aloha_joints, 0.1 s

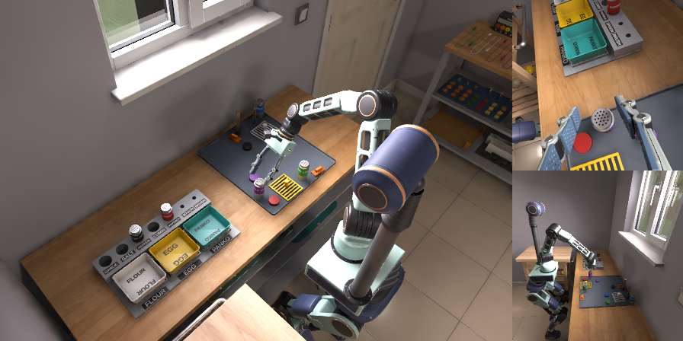R joints 57 32 42 111 21 53 -115, 465 -11 140, 8 61 -79, 99 -13 1, 60. Torso joints 309. Base. Camera -187 792 1364, 42 -50 -76, -74 -67 4
[0.996, 0.557, 0.726, 1.945, 0.364, 0.929, -2.013, 0.44, 0.309, 0.000, 0.000, 0.000]

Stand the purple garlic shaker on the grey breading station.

[0.988, 0.594, 0.712, 1.949, 0.349, 0.896, -2.025, 0.44, 0.309, 0.000, 0.000, 0.000]
